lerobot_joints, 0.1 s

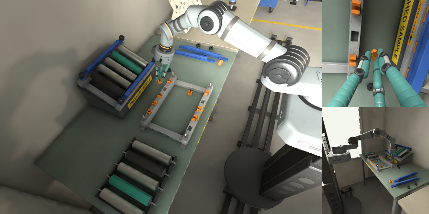R joints -11 23 65 60 0 54 2, 747 -28 79, 19 15 -97, 59 77 23, 19. Torso joints 865. Base. Camera 329 596 799, 35 -49 -80, -88 -47 -10
{"j1.pos": -11.2, "j2.pos": 23.3, "j3.pos": 65.1, "j4.pos": 60.1, "j5.pos": 0.3, "j6.pos": 54.2, "j7.pos": 2.0, "grip.pos": 15, "t1.pos": 864.8, "forward.pos": 0.0, "left.pos": 0.0, "turn_left.pos": 0.0}

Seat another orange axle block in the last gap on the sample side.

{"j1.pos": -8.8, "j2.pos": 21.2, "j3.pos": 61.7, "j4.pos": 64.5, "j5.pos": 3.3, "j6.pos": 58.5, "j7.pos": -17.0, "grip.pos": 9, "t1.pos": 864.8, "forward.pos": 0.0, "left.pos": -0.1, "turn_left.pos": 0.0}
